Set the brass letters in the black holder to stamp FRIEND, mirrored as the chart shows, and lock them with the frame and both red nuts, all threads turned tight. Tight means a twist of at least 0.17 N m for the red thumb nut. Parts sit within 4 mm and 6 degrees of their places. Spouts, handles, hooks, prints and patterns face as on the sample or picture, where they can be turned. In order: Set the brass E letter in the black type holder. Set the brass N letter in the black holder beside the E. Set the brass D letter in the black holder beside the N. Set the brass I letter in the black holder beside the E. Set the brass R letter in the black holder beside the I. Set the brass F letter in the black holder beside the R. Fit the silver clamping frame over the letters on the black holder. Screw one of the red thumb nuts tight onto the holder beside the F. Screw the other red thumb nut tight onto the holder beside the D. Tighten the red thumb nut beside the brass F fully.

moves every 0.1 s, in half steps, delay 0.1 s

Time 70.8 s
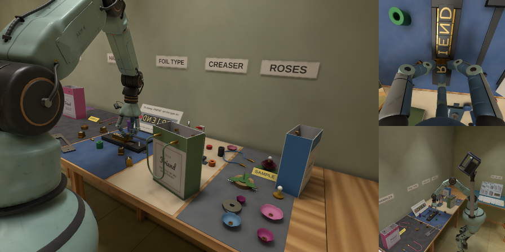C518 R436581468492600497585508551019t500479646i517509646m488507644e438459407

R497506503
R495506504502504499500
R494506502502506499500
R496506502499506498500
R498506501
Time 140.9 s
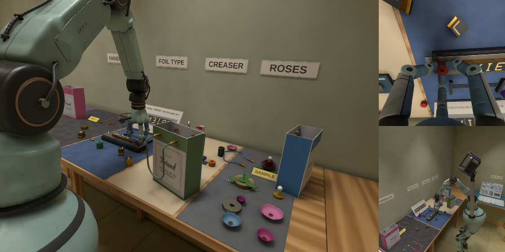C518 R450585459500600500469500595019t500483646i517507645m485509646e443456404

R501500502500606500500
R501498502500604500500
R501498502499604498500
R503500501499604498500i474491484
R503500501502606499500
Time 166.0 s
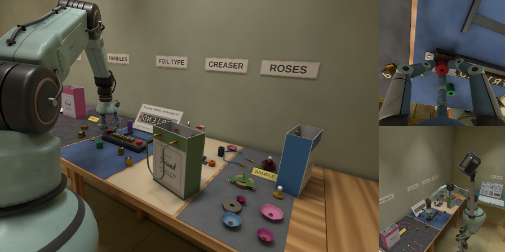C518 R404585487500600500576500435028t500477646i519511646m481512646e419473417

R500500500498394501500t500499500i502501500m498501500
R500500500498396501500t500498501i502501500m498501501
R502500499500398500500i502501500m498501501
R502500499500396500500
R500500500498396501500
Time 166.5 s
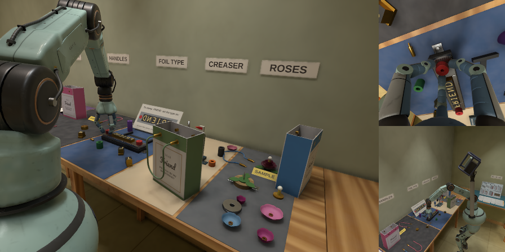C518 R405585487501600500596499527033t500475647i521512646m479512646e419473417

R501500502498394501500
R500500500501394502500
R500500500501396502500
R500500500500396500500
R500500500499394498500
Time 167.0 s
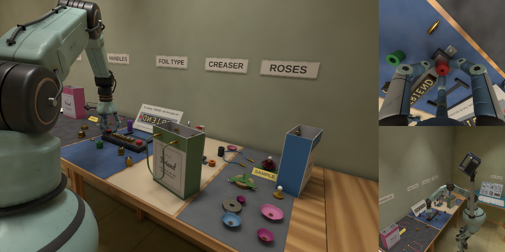C518 R405585487500600500530500595034t500475647i522512646m479513647e419473417

R500500500498396501500
R500500500498396501500
R500500500500394500500
R500500500500396500500
R500500500500396500500
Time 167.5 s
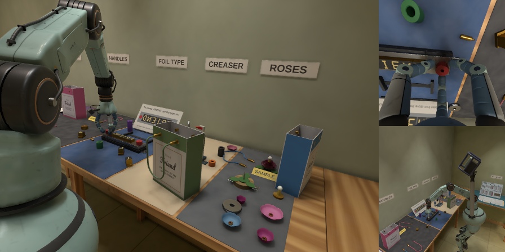C518 R405585487500600500429500571034t500475647i522512646m479513647e419473417

R500500500500396500500
R500500500500394500500
R500500500500396500500
R500500500500398500500
R500500500500396500500
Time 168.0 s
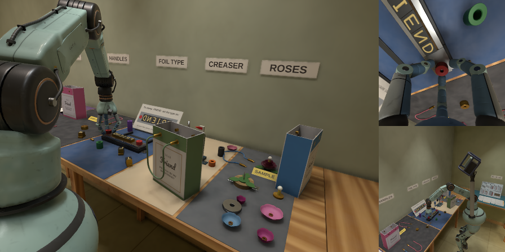C518 R405585487500600500400500490034t500475647i522512646m479513647e419473417

R500500500500394500500
R500500500500396500500
R500500500500396500500
R500500500500396500500
R500500500500402500500
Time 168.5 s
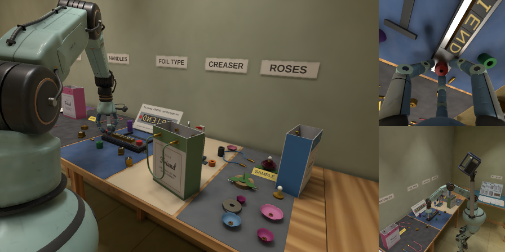C518 R405585487500600500462500407034t500475647i522512646m479513647e419473417

R500500500500440500500
R500500500500478500500
hold
hold
hold
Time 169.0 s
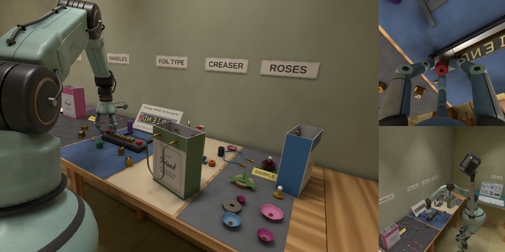C518 R405585487500600500499500400034t500475647i522512646m479513647e419473417

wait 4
R500500500500504500500t500506500i491495500m504497500
R500500500500512500500
R500500500500532500500t500506500i496498500m504497500
R498500501500554500500t500501500m505498500
R498500501500578500500t500502499i498499499m502499500
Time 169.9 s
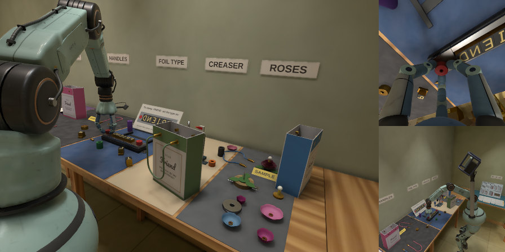C518 R405585487500600500487500401024t500480647i517509647m482510647e419473417

R500500500500596500500t500509496i487493494m509494495
R500500500500604500500t500517491i477488487m518488488
R500500500500604500500t500523488i472484481m524484483
R500500500500604500500
R500498500500606500500t500521489i475484482
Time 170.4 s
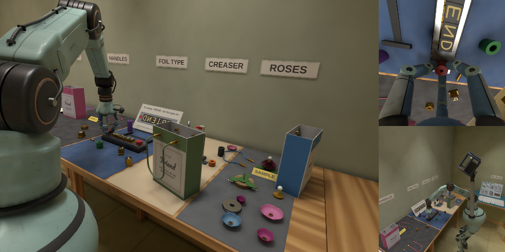C518 R404585487500600500411500455019t500482646i514509646m485510646e419473417

R500498500500604500500
R500498500500604500500
R500498500500606500500
R502498499500606500500
R502498499500604500500
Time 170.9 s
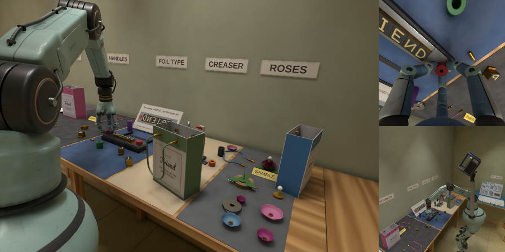C518 R404585487500600500409500542019t500482646i514509646m485510646e419473417

R502498499500606500500
R502498499500606500500
R502498499499604498500
R501498497499604498500
R501498497500604500500
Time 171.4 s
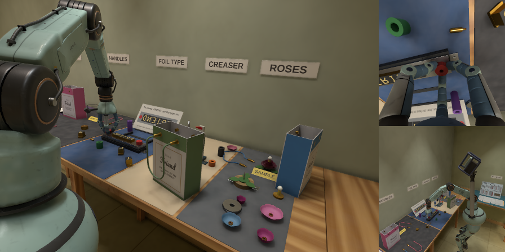C518 R404585488500600500485500599019t500482646i514509646m485510646e419474417

R501498497500606500500
R499498498500606500500i476483482m522483484
R499498498502604499500
R499498498502604499500
R499498498500606500500
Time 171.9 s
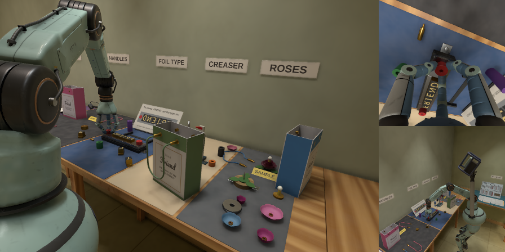C518 R405585488500600500575500566019t500482646i514509646m485509646e419473417

R499498498500606500500
R499498498500606500500
R499498498500604500500
R497498499500606500500
R497498499500606500500
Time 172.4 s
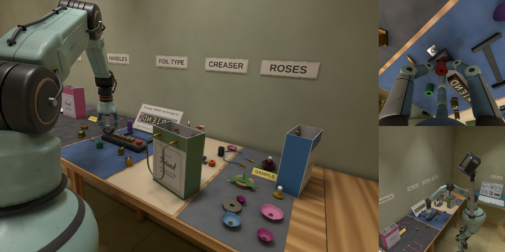C518 R405585487500600500596500473019t500482646i514509646m485509646e419473417

R497498499500604500500
R497498499500598500500
R498498501500562500500i476482483
R498498501500522500500
hold
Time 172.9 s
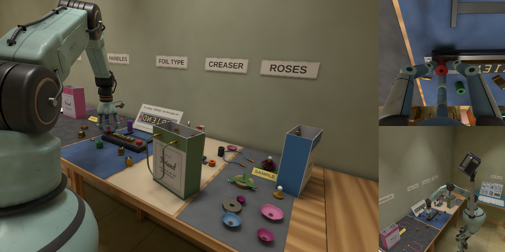C518 R405585487500600500543500410019t500482646i515509646m485509646e419473417

hold
Rt500516492i481486488m517487489
R498498501500496500500t500506498i493495497m506495497
R498498501500492500500t500499500i501500500m499500500
R498500501500486500500t500497500i503501500m497501500
R498500501500466500500t500495499i504502499m496502499
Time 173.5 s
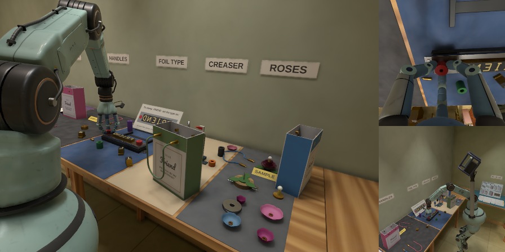C518 R405585487500600500545500410023t500480647i516510647m484510646e419473417

R500500500500442500500m497502500
R500500500500418500500t500498500
R500500500500404500500i502501500
R500500500500396500500m499500500
R502500499498396501500
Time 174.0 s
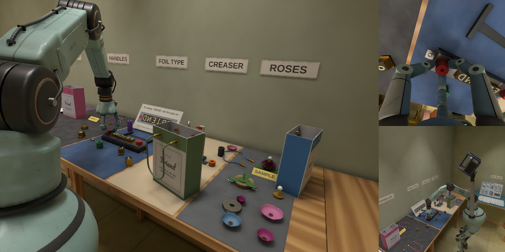C518 R404585487500600500591500459031t500476646i520512646m481512646e419473417

R500500500498394501500m498500500
R500500500500396500500t500499500
R500500500500396500500
R500500500498396501500
R500500500498394501500
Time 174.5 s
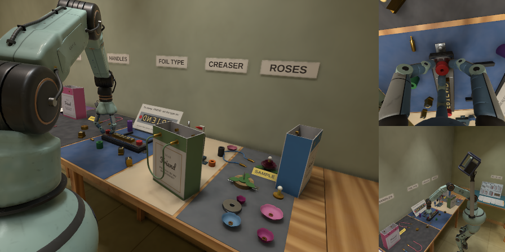C518 R405585487500600500589500545033t500475646i521512646m479512646e419473417

R500500500501394502500
R500500500501396502500
R500500500500396500500
R500500500500396500500
R500500500500396500500
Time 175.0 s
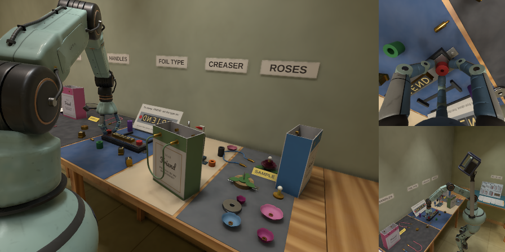C518 R405585487500600500510500599033t500475646i521512646m479512646e419473417

R501500502500396500500
R500500500500396500500
R500500500500394500500
R500500500499396498500
R500500500499396498500
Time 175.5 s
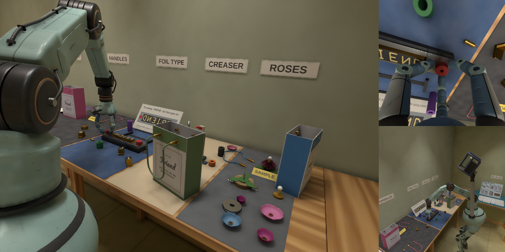C518 R405585487500600500422499563033t500475646i521512646m479512646e419473417

R500500500498396501500
R500500500498396501500
R500500500500394500500
R500500500500394500500
R500500500500396500500
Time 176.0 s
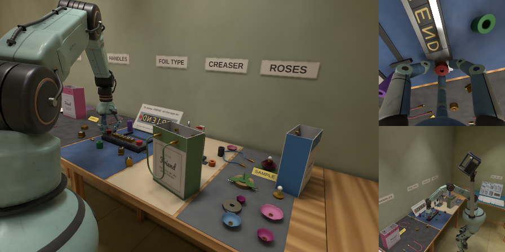C518 R405585487500600500405500470033t500475646i521512646m479512646e419473417

R500500500500396500500
R500500500500396500500
R500500500500396500500
R500500500498402501500
R500500500498440501500
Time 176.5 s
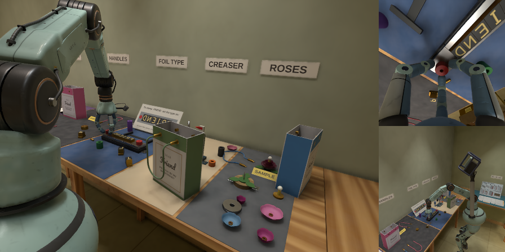C518 R405585487500600500473500404033t500475646i521512646m479512646e419473417

R500500500500478500500
hold
hold
R502500499500504500500t500505500i496498500m504498500
R502500499500512500500t500509500
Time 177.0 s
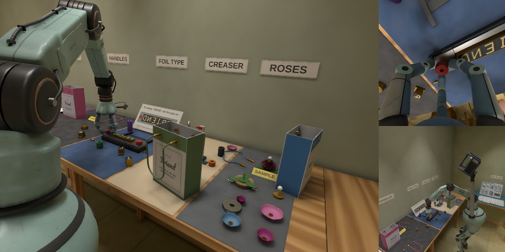C518 R405585487500600500500500400033t500475646i521512646m479512646e419474417

R500500500500532500500t500504500i496498500
R499500498500556500500t500499500i496497500m504498500
R499502498500578500500i496497500m504498500
R500500500502596499500i501500500m504498500
R501500502502604499500t500509497i491495496m508494496
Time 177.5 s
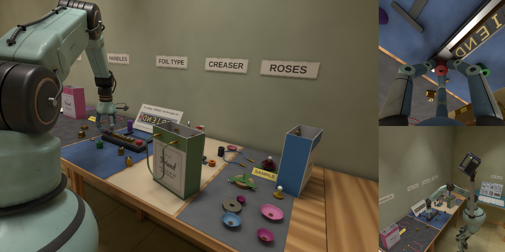C518 R405585487500600500460500408023t500479647i516509647m484510647e419473417

R501500502500606500500t500517493i481490489m517488489
R501500502500606500500t500522489i474486483m525484482
R500500500500606500500i476486483
R502500499500604500500
R502500499500604500500m523483483
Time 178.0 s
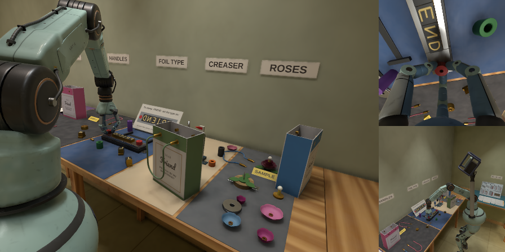C518 R404585487500600500400500492019t500482646i514509646m486511646e419473417

R502500499500606500500
R502500499500606500500
R502500499500604500500
R502500499499604498500
R502500499499606498500
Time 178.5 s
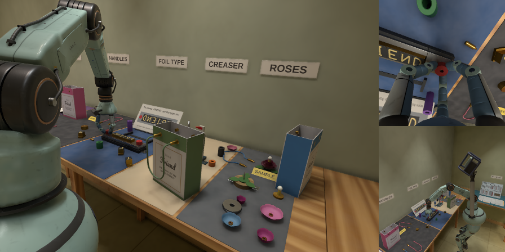C518 R404585487500600500432500573019t500482646i514509646m486511646e419473417

R504500498500606500500
R503500497500606500500
R503500497500606500500
R501500497500604500500
R501500497500606500500
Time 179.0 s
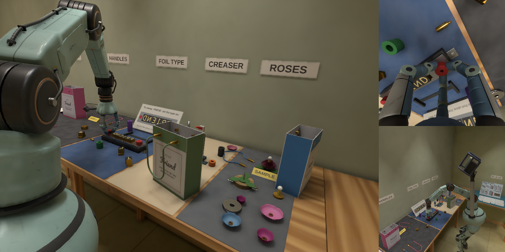C518 R404586488500600500524500597019t500482646i514509646m486511646e419474417

R501500497499606498500
R500500496499606498500
R500500496500604500500
R500500496500604500500
R500500496499606498500
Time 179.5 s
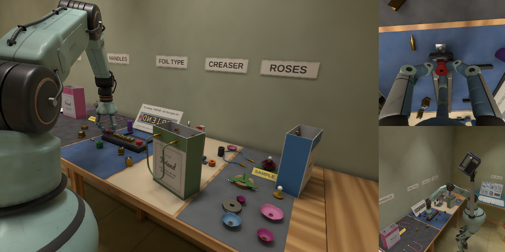C518 R405586488500600500595500532019t500482646i514509646m486511646e419474417

R498500496499606498500
R498500496500604500500
R499500498500604500500
R499500498500604500500
R499500498500598500500
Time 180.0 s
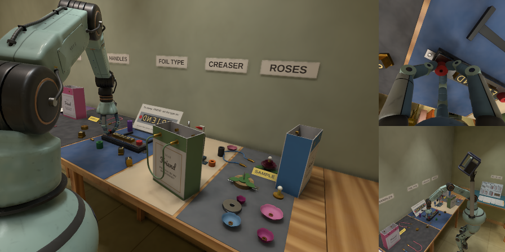C518 R405586487500600500572500431019t500482646i514509646m486511646e419474417

R499498498499562498500
R499498498499522498500
hold
Rt500517491i480487486m520485486
Rt500514493i484490490m515488490
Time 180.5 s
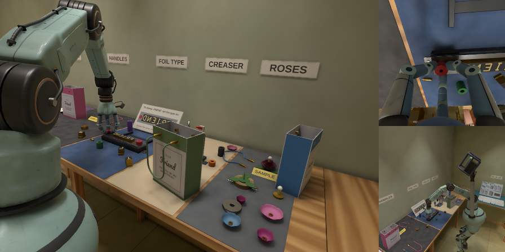C518 R405586487500600500542500409019t500481646i514508646m486511646e419473417

R499500498500498500500t500505498i494496497m506496497
Rt500499500i501501500m499501500
R498498501500496500500t500497500i502502500m498502500
R498500501500488500500t500496500i503502500m497502500
R500500500500466500500
R502500499498442501500t500499500m498501500
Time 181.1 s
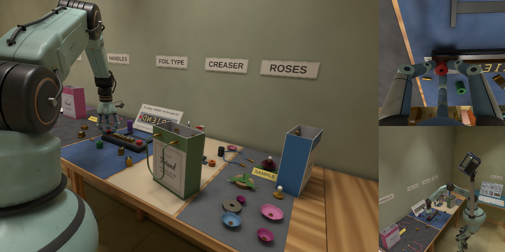C518 R405586487500600500549500413027t500477646i517511646m483513646e419473417

R500500500498418501500t500501500
R500500500500402500500t500501500i502501500m498500500
R500500500500396500500t500499500i503501500m497499500
R500500500500396500500
R500500500501396502500
